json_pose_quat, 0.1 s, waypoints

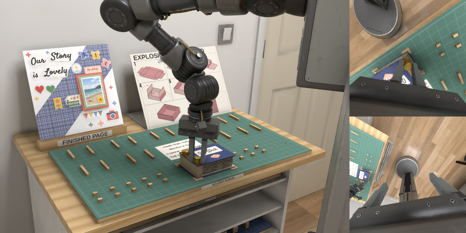R 305 -86 1318, 0 0 -100, 0 -100 0, 110. L 172 418 916, 0 0 -100, -7 100 0, 21. Base. Camera -842 189 1448, 89 27 -37, 30 -95 3
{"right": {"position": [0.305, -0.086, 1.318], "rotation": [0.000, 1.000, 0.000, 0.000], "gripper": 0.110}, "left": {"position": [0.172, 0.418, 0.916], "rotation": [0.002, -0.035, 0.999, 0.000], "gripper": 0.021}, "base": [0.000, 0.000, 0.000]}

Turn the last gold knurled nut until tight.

{"right": {"position": [0.304, -0.087, 1.318]}, "left": {"position": [0.171, 0.418, 0.916], "rotation": [0.001, 0.321, 0.947, 0.000], "gripper": 0.012}}
